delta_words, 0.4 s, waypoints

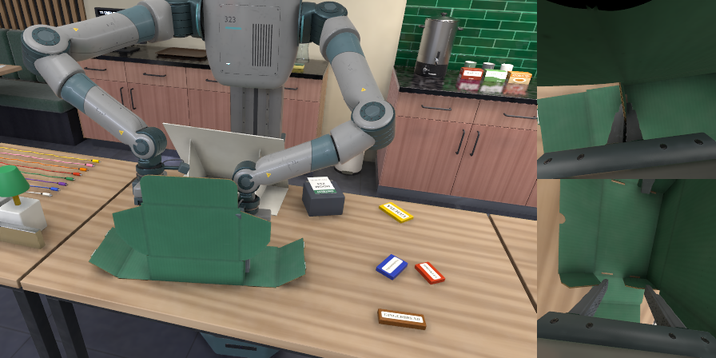R -285 635 810, -1 99 -14, -4 -14 -99, 83. L -39 707 776, -1 98 -18, -100 0 4, 2. Base. Camera 724, 2 48 87, 100 -4 0

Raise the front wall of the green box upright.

R right 3 up 41 away 77 tipaway 0 open 11 L right 1 down 8 away 1 tipaway 0 close 2 B500500500
